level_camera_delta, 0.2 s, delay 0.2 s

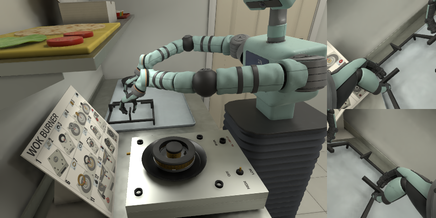R -197 454 1049, 1 99 -14, -100 -1 -8, 22, tips 12 22 104, 20 56 106, 5 57 105. L -181 455 853, -1 99 14, 100 0 8, 21, tips 13 -23 105, 20 -56 106, 6 -57 105. Base. Camera 537, -2 47 88, 100 4 0

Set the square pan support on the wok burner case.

R501500500500500500490t501508499i500494499m500495499 L501501497500500500495t500497500i500502500m500501500 B500500500
